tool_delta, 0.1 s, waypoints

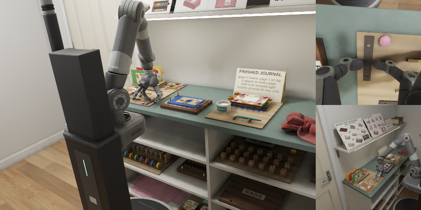R -100 604 1584, 0 100 0, -79 0 61, 20, tips 0 -23 157, 30 124 157, 0 20 160, -30 122 159. Base. Camera 1435, -4 37 93, 99 11 0

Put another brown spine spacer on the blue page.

R501500501500500501491t500505500i500500500m500496500r500503496 B500500499
